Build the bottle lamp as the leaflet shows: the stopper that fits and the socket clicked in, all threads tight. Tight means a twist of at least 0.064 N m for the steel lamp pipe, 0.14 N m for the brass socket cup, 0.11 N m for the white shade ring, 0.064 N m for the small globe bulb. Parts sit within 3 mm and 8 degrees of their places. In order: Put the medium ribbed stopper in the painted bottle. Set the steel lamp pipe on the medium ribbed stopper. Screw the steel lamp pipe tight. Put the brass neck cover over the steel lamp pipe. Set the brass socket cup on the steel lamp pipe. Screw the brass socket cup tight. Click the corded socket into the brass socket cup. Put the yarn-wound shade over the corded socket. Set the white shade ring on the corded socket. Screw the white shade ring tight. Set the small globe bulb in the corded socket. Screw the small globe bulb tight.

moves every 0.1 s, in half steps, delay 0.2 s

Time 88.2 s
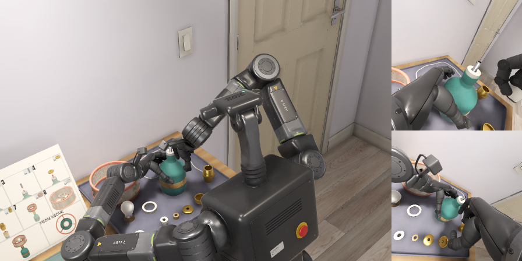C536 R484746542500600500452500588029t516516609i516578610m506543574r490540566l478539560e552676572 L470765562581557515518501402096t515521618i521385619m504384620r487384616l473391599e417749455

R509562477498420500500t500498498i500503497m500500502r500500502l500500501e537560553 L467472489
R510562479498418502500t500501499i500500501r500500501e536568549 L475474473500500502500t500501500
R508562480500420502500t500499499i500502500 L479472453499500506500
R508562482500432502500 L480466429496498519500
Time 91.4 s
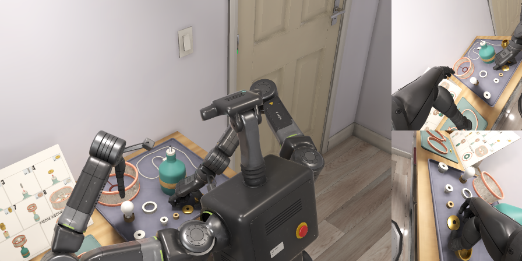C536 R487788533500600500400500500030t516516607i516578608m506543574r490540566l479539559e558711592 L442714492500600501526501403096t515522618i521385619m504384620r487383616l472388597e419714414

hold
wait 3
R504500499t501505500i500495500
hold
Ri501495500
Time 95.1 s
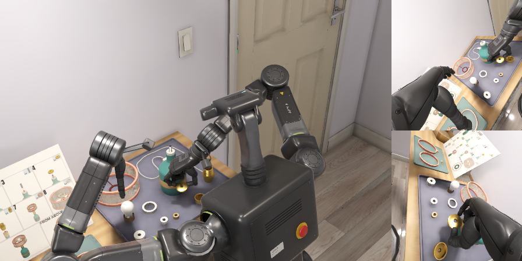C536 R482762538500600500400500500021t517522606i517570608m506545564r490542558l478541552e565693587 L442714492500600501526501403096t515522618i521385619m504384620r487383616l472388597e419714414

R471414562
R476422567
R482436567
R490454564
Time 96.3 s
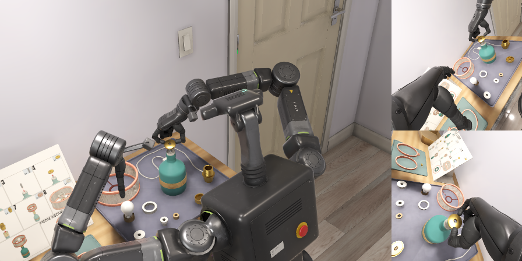C536 R473739563500600500400500500021t517522606i517570608m506545564r490542558l478541552e572692588 L442714492500600501526501403096t515522618i521385619m504384620r487383616l472388597e419714413

hold
R502498502492500502500
R503494503478500501500
R504494507467500499500
R504498507463500498500
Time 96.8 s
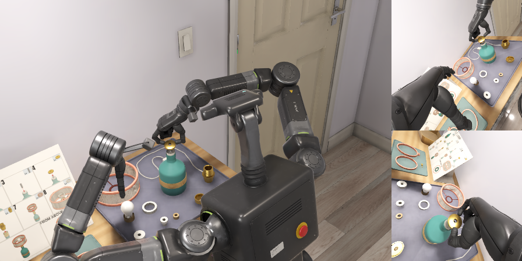C536 R473739563500600499400500500021t517522606i517570608m506545564r490542558l478541552e573693588 L442714492500600501526501403096t515522618i521385619m504384620r487383616l472388597e419714413

R503504505469500499500
R502506502
R502506500494500499500
R502508498
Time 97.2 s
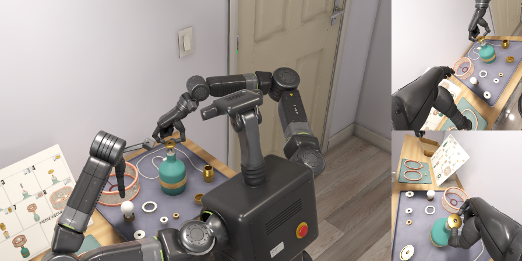C536 R473739563501597476400501499021t517522606i517570608m506545564r490542558l478541552e574700591 L442714492500600501526501403096t515522618i521385619m504384620r487383616l472388597e419714414

R502512500
R502512500t499503499r500501500
R502510502
R502510500
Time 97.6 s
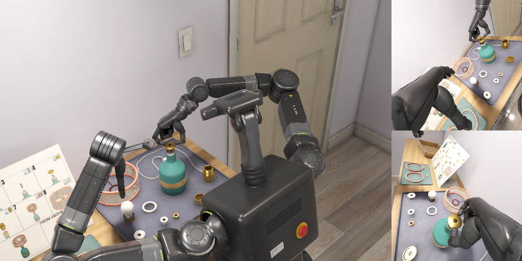C536 R473741563502596474400501499021t517522606i517570608m506545564r490542558l478541552e574702592 L442714492500600501526501403096t515522618i521385619m504384620r487383616l472388597e419714413

R504510499t500503499i500496499
R504512499t501503500
Rt501503501i500497501m500499510r500498508l501498508e504494499
R502504500t501503501i500497501
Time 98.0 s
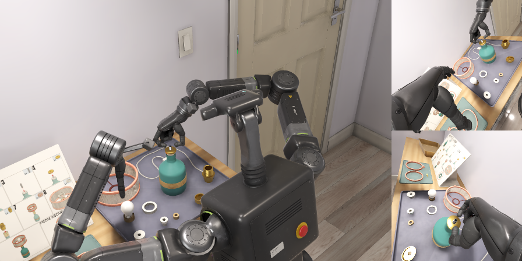C536 R473744563502596474400502499015t516525605i518566606m506545564r490542558l478541552e574703592 L442714492500600501526501403096t515522618i521385619m504384620r487383616l472388597e419714413

Rt500504501i500497502
Rt500504500i500496500r500500502
Rt500504500i500495500
Rt500497500i499505500
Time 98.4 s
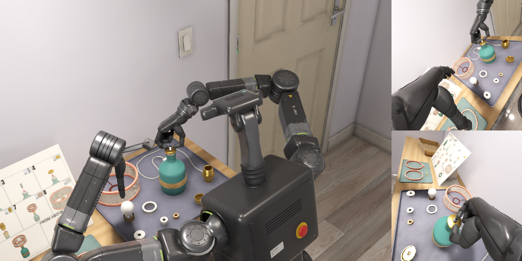C536 R473745563501597474400501499008t517530606i518562608m506543574r490540565l479539560e574702592 L442714492500600501526501403096t515522618i521385619m504384620r487383616l472388597e419714414

Rt499490502i498513500
R502496500t499484501i498521499
Rt497485502i498520499
R502494500t499491500i499509500
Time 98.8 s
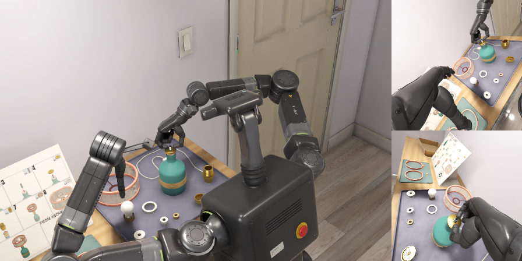C536 R473745563502597474400501499011t517528607i517565608m506543574r490540566l479539560e574702592 L442714492500600501526501403096t515522618i521385619m504384620r487383616l472388597e419714414

R504494499t500497500i500500501
R504490499
R504476499t500501500
R502460500i500499500
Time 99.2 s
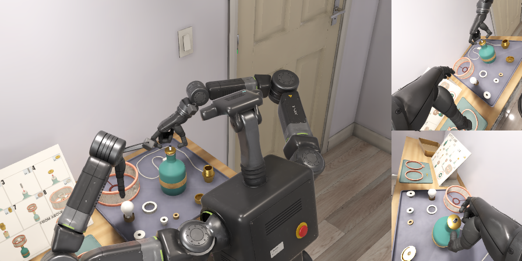C536 R473745563502596474400501499033t516514608i516581608m506544574r490540566l479539560e574702592 L442714492500600501526501403096t515522618i521385619m504384620r487383616l472388597e419714414

R502452500
R502456500
R502470500
hold
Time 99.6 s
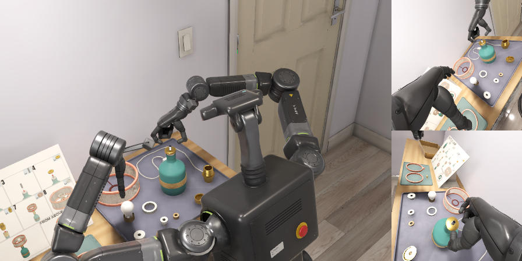C536 R473739563502597474400502499031t516515608i516579608m506544574r490540566l479539560e574700591 L442714492500600501526501403096t515522618i521385619m504384620r487383616l472388597e419714414

R502496502
hold
hold
hold
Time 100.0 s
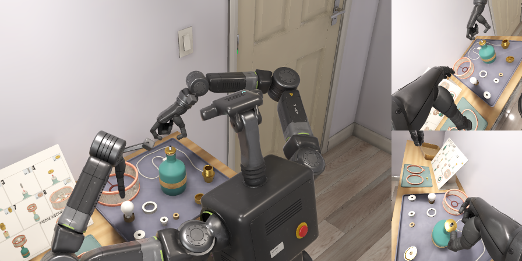C536 R473735563502597474400502499031t516515608i516579608m506544574r490540566l479539560e573699591 L442714492500600501526501403096t515522618i521385619m504384620r487383616l472388597e419714414

hold
Rt501498503i500503505m500500504
Rt502491511i501511514m499504522
Rt501482515i502520515m498527543
Rt497477511i505521509m499552544
Rt498482504i506510503m500555526
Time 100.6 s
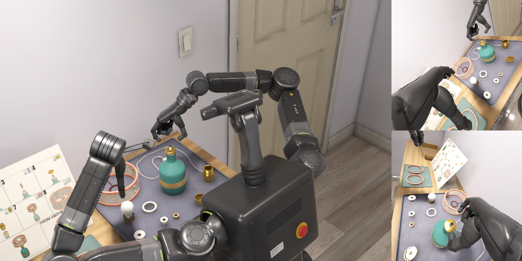C536 R473735563502597474400501499042t517509616i516588619m506544589r490540566l479539560e573699591 L442714492500600501526501403096t515522618i521385619m504384620r487383616l472388597e419714414

Rt499492500i506505500m502537507
Rt500497500m502516500
hold
R505500495t500502501i500495501m500497500 L503500503
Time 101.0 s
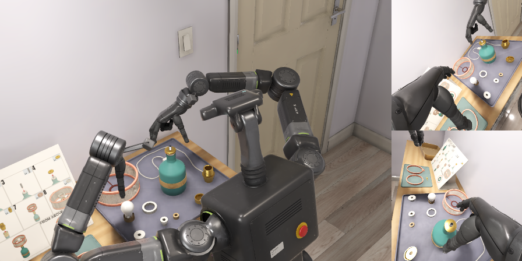C536 R473735563502596474400501499096t515489623i523605624m506603626r490540566l479539560e573699591 L442714492500600501526501403096t515522618i521385619m504384620r487383616l472388597e419714414

R509504475502496502500t500508501i500489501m500491499 L509512521502500491500
R514512454504494501500t500514501i500488500m500489499e507488496 L514528544504502483500
R529524438509488502500t500513501i500489500m500488500 L519544565506502474500
R546538432513484503500i500488500m500487500 L522552581508504470500
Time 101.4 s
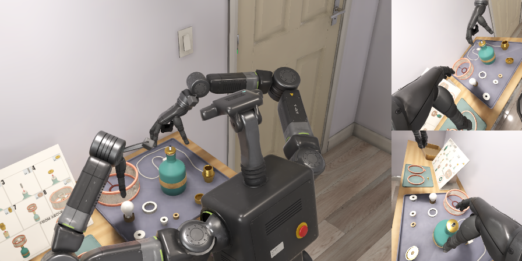C536 R474736561501597475400501498091t515492624i524597626m506599625r490540566l479539560e574699591 L442716494503600502526501403096t515522618i521385619m504384620r487383616l472388597e418715414

R558554440515482503500i500488500m500488500 L524556591507504466500
R564568447515480503500t500502498i500495500m500495500e532512505 L524558599508504463500
R563578459513480503500t500507499i500496500m500495500e534516507 L520558600508502463500
R560584466515480505500t500509499i500498500 L520558600510502463500
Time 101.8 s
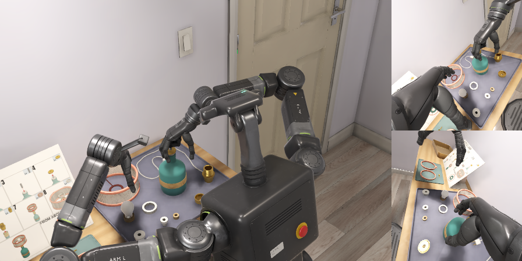C536 R483744549502599483401500488064t515504625i524582625m506584625r490540566l479539560e578698591 L447726511525597505523500403096t515522618i521385619m504384620r487383616l472388597e416719420

R552582476513482503500t500502500i500496500l500500499 L522558600510502463500
R543580482513482503500t500501500i500499500l500499500 L524560597510502463500
R532572489511484502500t500502500 L524564597508502463500e496548562
R525562490511488502500t500507500i500498500m500497500r500500499l500500499 L525564595508502463500e499550562
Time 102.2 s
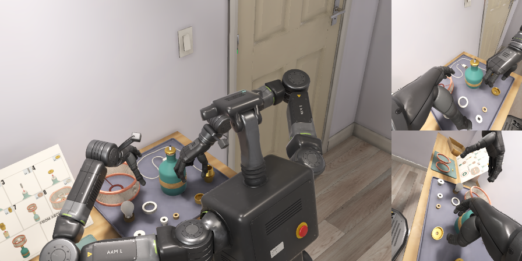C536 R494761543501600493403499475054t515510624i524579625m506580625r490540566l479539559e583702592 L452738531548587510521499402096t515522618i521385619m504384620r487383616l472388597e413726431

R515550495506490501500t500501500i500501500m500499500r500500501l500501500 L528564588509502465500
R509538496504494501500t500501500m500501500 L530560579509502467500
R504524499502496502500t500499500r500500501l500500501 L529556567508502472500
Rm500501500 L527548555507502476500
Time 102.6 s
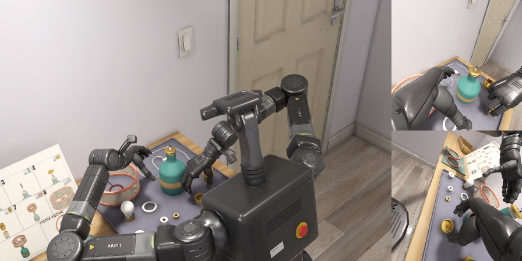C536 R498773542500600499406500467050t515514624i524579625m506579625r490540566l479539559e584708594 L458750549568572513519499402096t515522618i521385619m504384620r487383616l472388597e413736443

L522538542506500480500
L515528531505500485500
L510516516
hold
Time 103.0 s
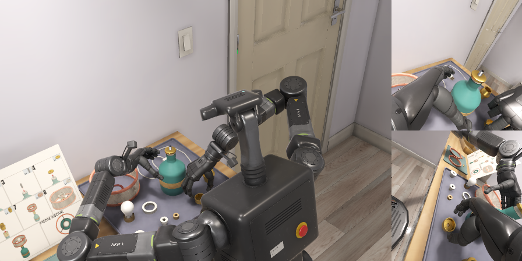C536 R498775542500600500406500465052t515514624i524580625m506580625r490540567l478539560e584710594 L463759560579559514518500402096t515522618i521385619m504384620r487383616l472388597e415747452

L502500500
hold
hold
hold
R502498498
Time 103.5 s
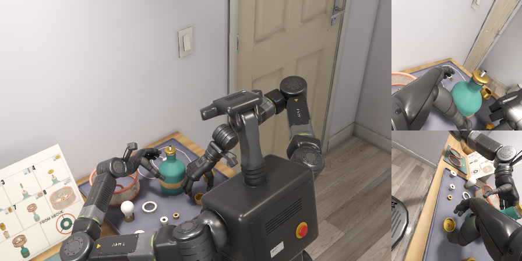C536 R498775542500600500406500466052t515514624i524580625m506580625r490540567l478539560e584710594 L463761561580558515518501402096t515522618i521385619m504384620r487383616l472388597e416750454

L500496498
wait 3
R502516500 L518510500
R502532500t500503500i500497500m500497500e490514502 L538524504
R502538500t500505500i500495500m500495500 L551534507
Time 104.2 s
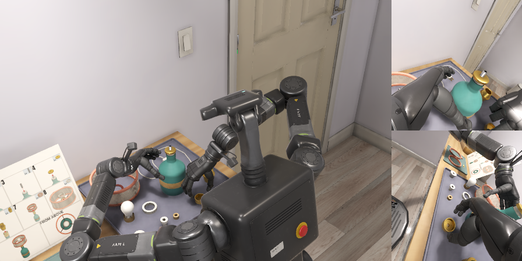C536 R498775542500600500406500466052t515514624i524580625m506580625r490540567l478539560e584710594 L463761561580558515518501402096t515522618i521385619m504384620r487383616l472388597e416749454

R502530500i500495500 L547530508t500497501i500504502m500503502r500502502l500509506e505510515
R502516498t500504500i500495500m500495500 L540524505t500495503i500506504m500506504r500505503l500510507e505506511
R502506498t500504500i500495500m500495500 L529516502i500506503r500505503l500508505e504504509
Rt500504500i500495500m500495500 L518510500i500507504m500506503r500506503l500504502
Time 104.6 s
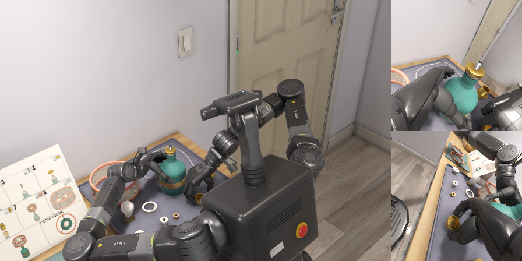C536 R498782542500600500406500466043t515518624i524575625m506576625r490540567l478539560e582713595 L472767563580558515518500402096t515521618i521387620m504385621r487384617l472394601e417752456

Rt500504500i500495500m500495500 L510506500t500494503i500507503m500506502r500505503
Rt500499500i500501500m500495500 Lt500499500m500506501r500504503l500499500
Rt500503500i500499500m500499500 Li500499500m500505501r500505501l500498499
Rt500508498i500497499m500499499r500500498l501500498 Lm500505501r500506500
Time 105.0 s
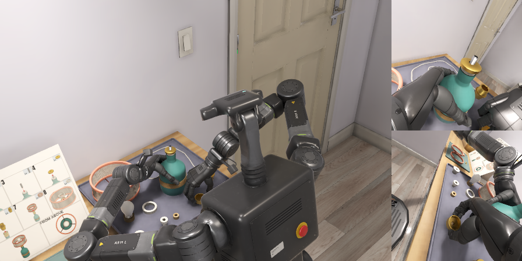C536 R498783542500600500406500466036t515520625i524571626m506570625r490540567l478539560e582713595 L475769563580558515518501402096t515518621i522392623m504393625r487391621l472400604e418752457

Rt500511498i499495499m500498499r500500497 Lm500506500r500505500
Rt500508499i499496499r500500497l501500497 Lr500506500
Rt501508499i499495499m500496499r500500497 Lm500504500r500506500
Rr500500497l501500497 Lm500505500r500505500
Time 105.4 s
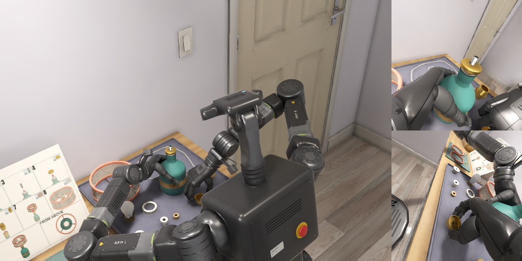C536 R498783542500600500406500466034t515521624i524571625m506570625r490540564l479539558e582713595 L475769563580558515518501402096t515518620i522392623m504400625r487398621l472398603e418752457

Rr500500497 Lm500505500r500506500
Rr500500497l500500498 Lt500497501i499504501m500501500r500501500l500502501
Rr500500497l500500498 Lt500492502i499506502l500505503
Lt499487503i499507502m500502500
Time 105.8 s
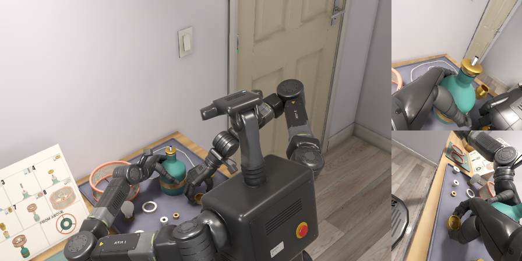C536 R498783542500600500406500466034t515521624i523571625m506570625r491540561l480539555e582713595 L475769563580558515518501402096t515518620i522392623m504403625r487404621l472398603e418752457

Rr500501498l500501498 Lm500503500
Lt499492502i499507502m500504500r500502501
hold
R500496500t500510498r499501499l500501499 Lr500503501
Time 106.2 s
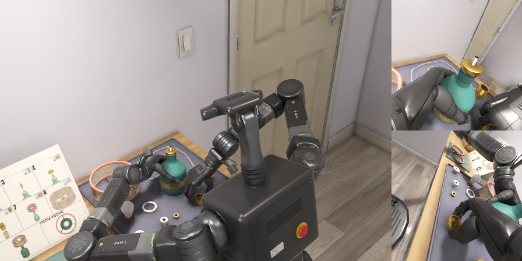C536 R498783542500600500406500466034t515521624i523571625m506570625r491541558l479540552e582713595 L475769563580558515518501402096t516512622i522393624m504403625r487403621l472403606e418752457

R502480500t500512498i500494499m500495499
R502460500500498500500m500495498r499501499l500501499
R500438502500490500500t501513498i499492499m500494498r500501499 Lt497494501r500502500
R497422505502482500500
R494404510502474500500
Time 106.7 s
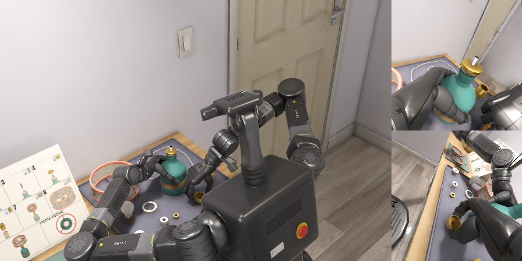C536 R498779542500600500406500465034t515522624i524571625m506570625r490542557l478541551e583711595 L475769563580558515518501402096t516512622i522393624m504403625r487404622l472403606e418752457

R489394515500468500500t501514497r500501499
R482388522498464500500t501515497i499492498m500493498
R476392530498464498500t502516496i499491498e479484499
R469400538500466498500t502518496m499492498e467486499
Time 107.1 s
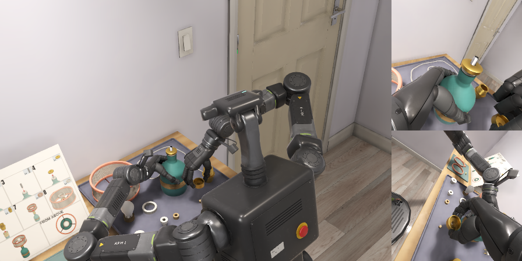C536 R497762544500600501413500451034t515522625i524570626m506570625r490542556l478541551e585705593 L475769563580558515518501402096t516512622i522393624m504403625r487404622l472403606e418752457

R463404545500466500500e452486498
R456414551500466500500e438490497
R448422553500466500500e429488493
R445438545500470500500e424488488
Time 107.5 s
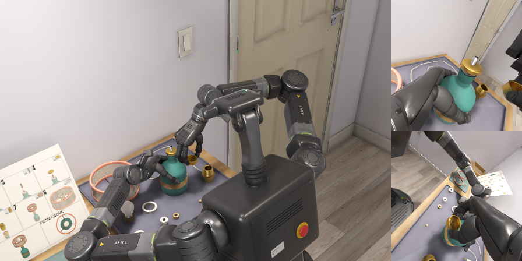C536 R491742551500600500427500432033t515522624i524570626m506569625r490543556l478541551e580702592 L475769563580558515518501402096t516512622i522393624m504403625r487404622l472403606e418752457

R444454535500474500500 Lt496495501r501502500
R446476524502480500500
R454498514502484500500
R471516508500490500500
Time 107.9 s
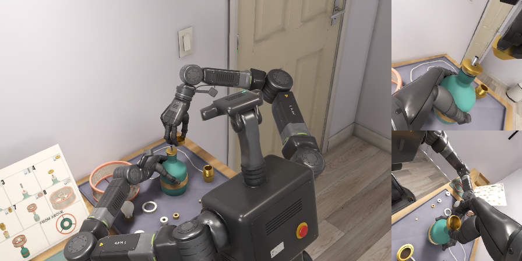C536 R480729560500600500443500418033t515522624i524570626m506569625r490543556l478541551e565700590 L476769563580558515517501402096t516512622i522393624m504403625r488404622l472403606e418752457

R489520505500494502500
R500514502
hold
R502500500
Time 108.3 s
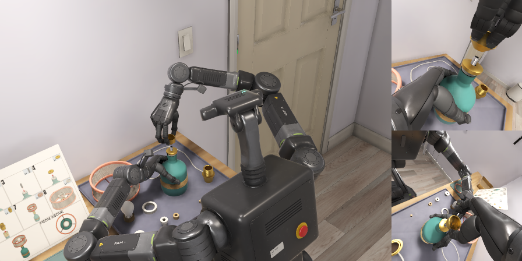C536 R473731562500600500450500414033t515522624i524570626m506569625r490543556l478541551e556702589 L476769563580558515517501402096t516513622i522393624m504403625r488404622l472403606e418752457

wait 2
R502500500
R505502497
R507506496
R505508497
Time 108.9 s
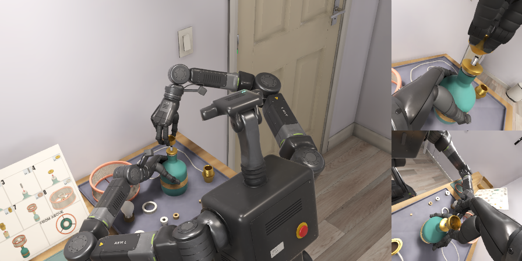C536 R473732562500600500450500413033t515522624i524570626m506569625r490543556l478541551e557702589 L476769563580558515517501402096t515513622i522393624m504403625r488403622l472403606e418752457

R504508499
R502508500
R502510500
R502510500
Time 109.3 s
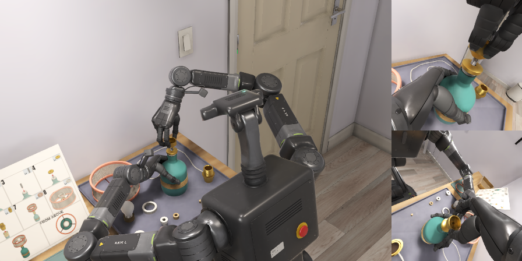C536 R474734562500600500450500413033t515522624i524570626m506569625r490543556l478541551e558703589 L476769563580558515517501402096t516513622i522393624m504403625r488403622l472403606e418752457

R502510500e500498500
hold
R500502498
hold
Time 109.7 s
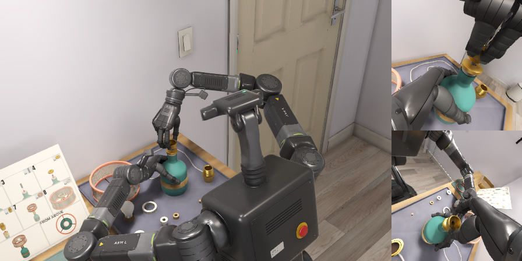C536 R474736562500600500450500413033t515522624i524570626m506569625r490543556l478541551e558704590 L476769563580558515517501402096t516513622i522394624m504403625r488403622l472403606e418752457

R500500498t500518496i499491498
R500498498 L500498498500500500500
hold
hold
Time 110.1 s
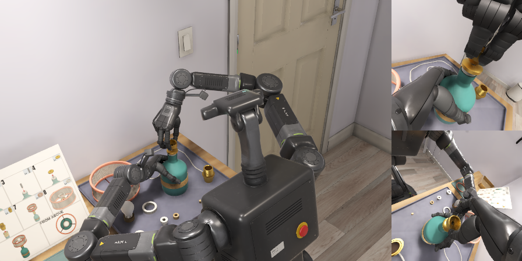C536 R474736562500600500450500414033t515521625i524570626m506569625r490543556l478541551e558704590 L476769563580558515517501402096t516513622i522393624m504403625r488403622l472403606e418752457

Lt498495501m501505501r499503500
hold
hold
R499498496500542498500
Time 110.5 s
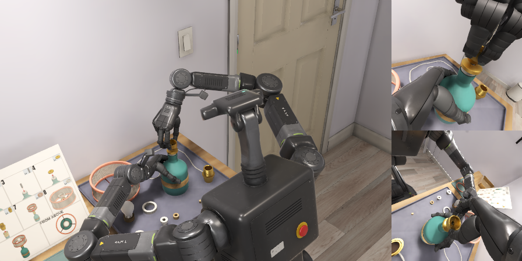C536 R474736562500600500450500414033t515522625i524570626m506569625r490543556l478541551e558704590 L476769563580558515517501402096t516513622i522393624m505403626r488403622l472403606e418752457

R500498498500584498500e562468504
R502498498500606500500
R500500498500606502500t502515497i499492498m501494498e562432482
R497500497498604502500t502512497i499493498m501495498 L496500499
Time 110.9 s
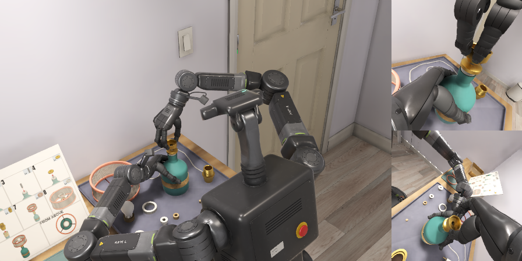C536 R474736562501600500423501436033t514522624i524570626m506569625r490543556l478541551e564701590 L476769563580558515517501401096t516513622i522393624m505403626r487404621l472403606e418752457

R497498497498602502500t502514497e526402449
R497500497500602500500t503517497m500494498
R500498498500602500500t504520496i499493499e483396422
R500500498500604500500m499493498e462424433
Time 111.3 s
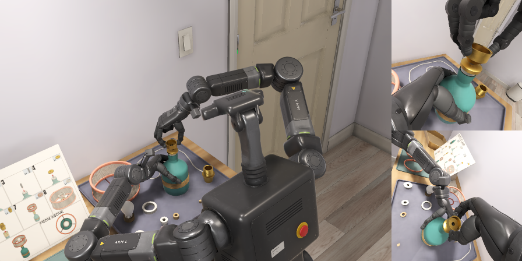C536 R474736562500600500400500501034t513520624i524569625m507569625r490543556l478541551e573686585 L477769563580558515517501401096t516513622i522393624m505403626r487404621l472403606e418752457

R500500498500608500500i499492498e441462456
R498500498500612500500t504518496
R498500498500614500500e411480452
R500500498502614498500e404502464
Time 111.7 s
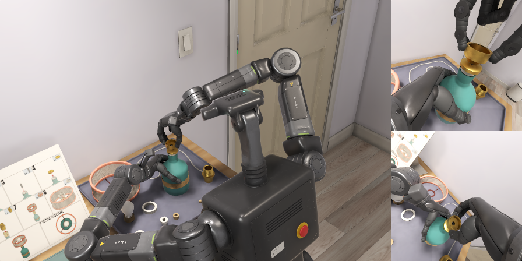C536 R474736562500600499424500566033t513522624i524570625m506570625r490543556l478541551e568671573 L477769563580558515517502401096t516513622i522393624m505403626r487404621l472403606e418752457

R500502498502614498500e401516469
R500502500500614498500
R502502498500614498500 Lt496495501m499504500r501502501
R501502496500614498500
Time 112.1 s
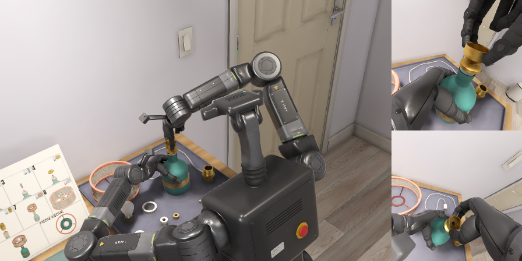C536 R474736562499600500490500599033t514522624i524570625m506569625r490543556l478541551e551670565 L477769563580558515517501401096t517513622i522393624m505403626r487404621l472403606e418752458

R501502496500612498500t505518496i498491498e420546483
R502502498500590498500t502509498i499496499m500496499e440556505
Rt499500500i501500500m500500501
R503502497498510498500t499499500i501501500m500501500
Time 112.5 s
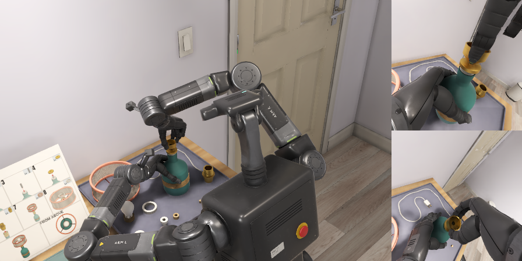C536 R474736562499600501561500579033t515521624i524570625m506569625r490543556l478541551e536673558 L476769563580558515517501401096t517513622i522394624m505403626r488404622l472403606e418752458

Rt500499500i500502500m500502500 Lt494494501
Rt500498500i500502500m500502500
Rt500497500i500503500m500503500
Rt501496500i500505500m500506500r500499504l500500502
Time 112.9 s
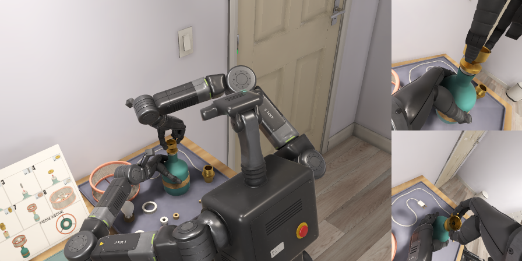C536 R474736562500600501569500573037t514519624i524572625m506571625r490543556l478541551e532678559 L477769563580558515517501401096t517513622i522394624m505403626r488404622l472403606e418752458

Rt501498500l500499503
Rr500498507l501498506
hold
R502498500500490500500r500500503l500500503
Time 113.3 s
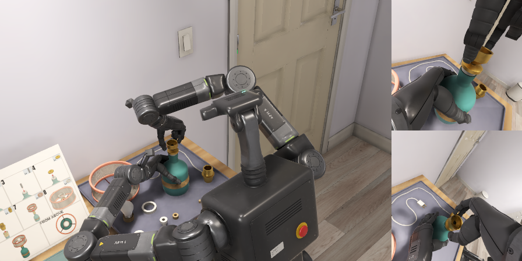C536 R474736562500600500569500573046t514516624i524577625m506577625r490542559l478541553e532678559 L476769563580558515517501401096t515513622i523394624m505403626r488403622l472403606e418752457

R502498502500452500500r500500502l500500502e529474500
R502498502500412500500r500500502l500500502
R504498501500386500500
R504498501498380500500r500500502
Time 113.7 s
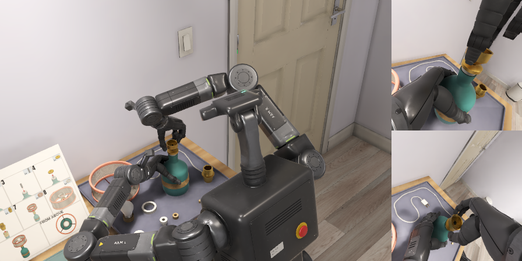C536 R474736562500600500553500585046t514516624i524577625m506578625r490541564l479540558e534677560 L476769563580558515517501401096t515513622i523394624m504403626r488403622l472403606e418752457

R502498502500382500500
R502498502500382500500
R502498500500382500500e591538570
R502498500498384500500
